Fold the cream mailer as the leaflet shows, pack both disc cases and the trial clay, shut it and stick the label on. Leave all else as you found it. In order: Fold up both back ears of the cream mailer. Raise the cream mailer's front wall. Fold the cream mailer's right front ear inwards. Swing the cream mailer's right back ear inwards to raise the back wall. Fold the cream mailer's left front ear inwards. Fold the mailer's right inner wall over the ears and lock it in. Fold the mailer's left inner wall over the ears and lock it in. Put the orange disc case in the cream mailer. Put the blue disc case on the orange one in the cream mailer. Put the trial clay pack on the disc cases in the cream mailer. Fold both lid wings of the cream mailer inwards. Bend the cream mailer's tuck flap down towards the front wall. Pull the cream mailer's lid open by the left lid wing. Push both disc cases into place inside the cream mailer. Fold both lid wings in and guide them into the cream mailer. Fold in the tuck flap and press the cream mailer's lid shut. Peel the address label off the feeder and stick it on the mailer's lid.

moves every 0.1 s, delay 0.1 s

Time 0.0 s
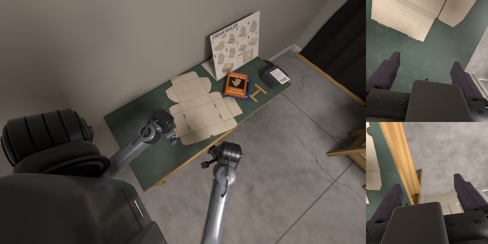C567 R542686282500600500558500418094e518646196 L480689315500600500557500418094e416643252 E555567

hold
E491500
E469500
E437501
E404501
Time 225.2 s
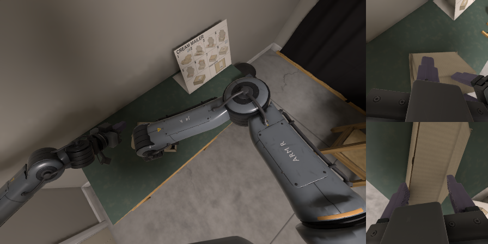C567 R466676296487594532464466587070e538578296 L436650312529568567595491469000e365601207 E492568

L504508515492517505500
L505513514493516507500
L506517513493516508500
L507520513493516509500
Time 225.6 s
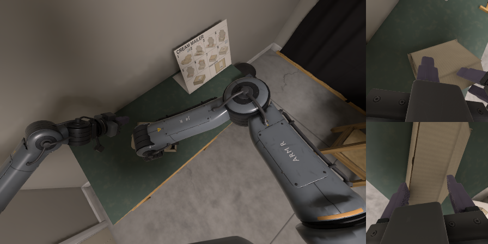C567 R466676296487594532464466587070e538578296 L438655320538579548583494444000e371606225 E492568

L507523512493515511500
L507527510493514511500
L508529510494513512500
L508531509494512513500
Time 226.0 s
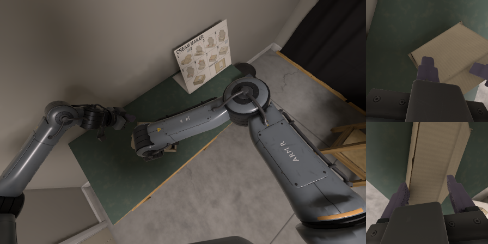C567 R466676296487594532464466587070e538578296 L441667325532589532569501428000e380609241 E492568

L509532509494512513500
L509533508493512513500e525494535
L508534508493511514500e528492536
L507534509493510514500
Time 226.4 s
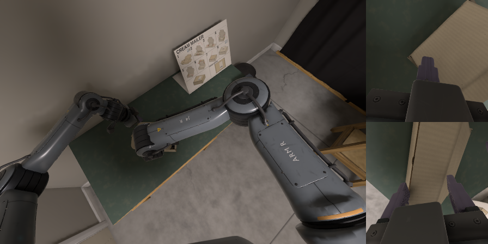C568 R468676298486594531462466586070e540578300 L446681330518597518556505417000e396608256 E492568

L509534507493510514500
L508530506494509513500
L506526505494507511500
L505522503496505508500
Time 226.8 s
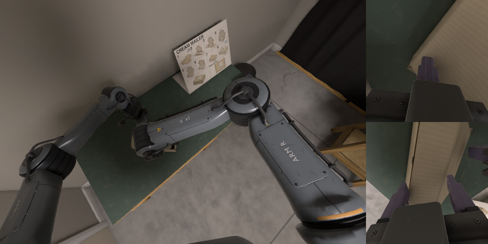C568 R468676298486594531462466586070e540578300 L449694333502600507544506411000e409608266 E492568

L505518502
L505520499
L507525495
L510525492
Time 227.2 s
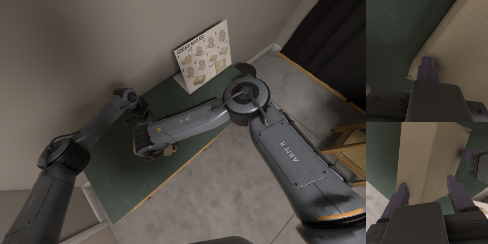C567 R466676296487594532464466587070e538578296 L449700332497600505539506408000e415608269 E492568

L513525487
L515526482500500497500
L517526478
L518526477
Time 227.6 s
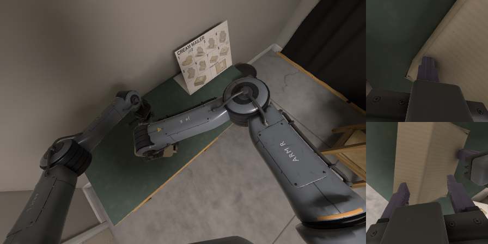C567 R466676297486594532464465587070e538578296 L451701330494600507538508408000e416610268 E492568

hold
L510526481
hold
hold
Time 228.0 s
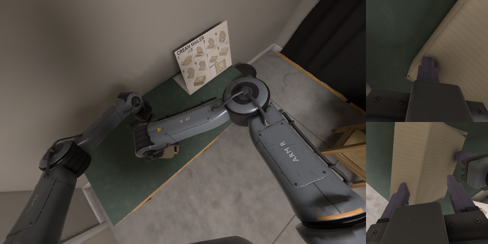C567 R466676297486594532464465587070e538578296 L452701330494600508538509408000e415611267 E492568

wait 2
R504502494
R505503492
R506503492
hold
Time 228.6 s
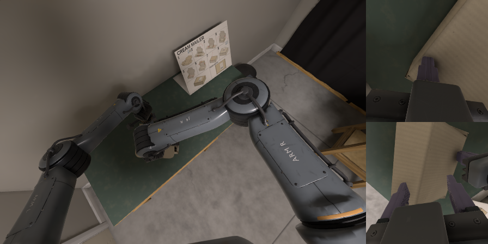C567 R466676296486594532464465586070e538579296 L452701330494600508538509408000e415611267 E492568

R504502495
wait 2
L510521483
L510515485
L508506491
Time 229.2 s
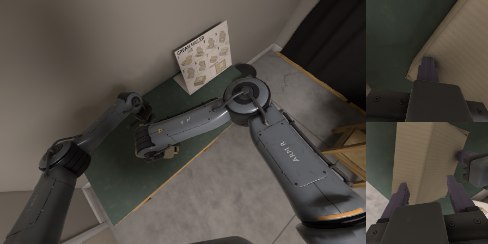C567 R467676296487594532464465587070e538579296 L452701329495600507538508408000e415611267 E492568

L507498498
L508490508
L508485516
L508485517
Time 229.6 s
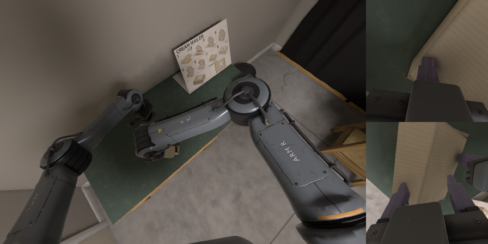C568 R469676297486594531461466586070e540578301 L456697333497600505541505409000e421608272 E492568

L506489513
R500501499 L504494507
hold
L500501500
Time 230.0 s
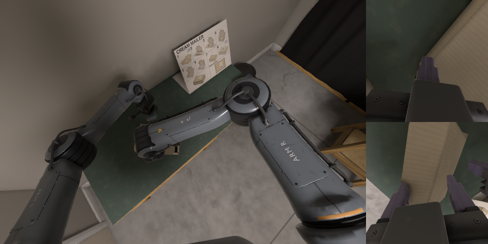C568 R469676298486594531461466586070e540578301 L458693338498600505541505409000e424606274 E492568

hold
L500501500500501500500
R501501501500502500500 L502502502500505500500
R502500501500506500500 L504503504500509500500
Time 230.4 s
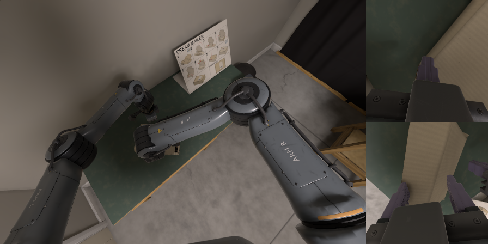C568 R469676297486594531462466586070e540578301 L459694338498600505538505408000e425605274 E492568

R503500501500509500500 L507503506500513500500
R504500501500510500500 L508504507500517500500
R504499502500511500500 L509504507500518500500
R504499502500512500500 L508506507500517500500
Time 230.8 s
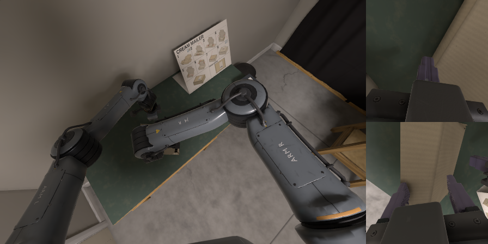C568 R471676298490594533474466590070e539579300 L461695341499600505519505402000e428604276 E492568

R503499502500511500500e494499498 L508509505500515500500
R504499501501511500500e490494497 L508514503501512500500
R504499501501511499500e488490497 L507520499501507500500
R504500501500511500500e490492497 L507523495
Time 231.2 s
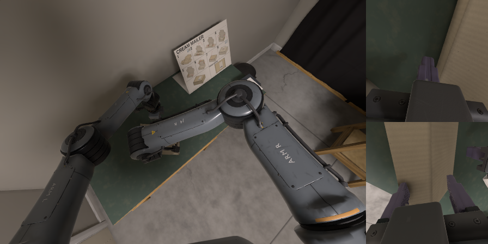C568 R472676299497594535492465593070e535578299 L465702342500600505497505400000e436604277 E492568

R503499502500509500500e494496498 L504519491
R503500502500507500500e495497498 L502512487500500500500
R501501502500504500500e496494499 L500506486
R500502503e496494499 L500502488
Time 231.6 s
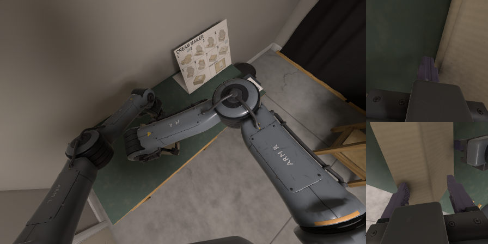C568 R473675300501594535502465594070e533576298 L466707338500600505497505400000e436607276 E492568

R500504505499500500500e499497500 L500500493
R500506506
R501506507
R501507505
